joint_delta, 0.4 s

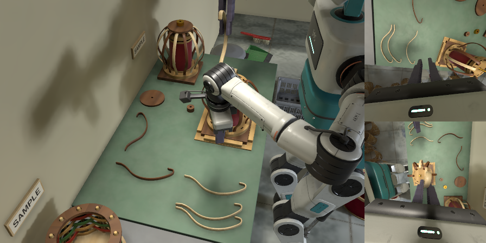R joints 123 22 -89 85 -53 95 -2, 414 -29 388, -4 21 -98, 94 -32 -11, 11. L joints 107 66 -98 110 -68 86 -123, 408 260 207, -4 -26 -96, 25 -94 24, 21. Torso joints 365. Base. Camera 412 1019 958, 10 -73 -68, -99 -13 -1

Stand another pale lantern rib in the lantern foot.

R515433474411433601057489 L434495433507337454258500 T501 B500500500
